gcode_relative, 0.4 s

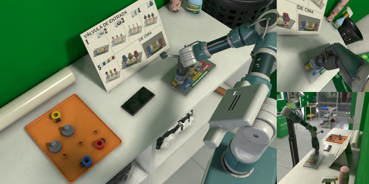R 345 -548 1005, -1 2 -100, 30 -96 -2, 0, tips 6 35 125, 24 56 125, 7 44 72, -10 42 64, -22 41 57. Base. Camera 147 392 2127, 23 -54 -81, -91 -41 1

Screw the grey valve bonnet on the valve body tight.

G91 G1 X0.7 Y-0.2 Z-0.3 A0.0 B0.0 C0.0 S0.0
M100 (thumb) 4.2 1.4 -2.1
M100 (index) -2.6 0.4 -0.7
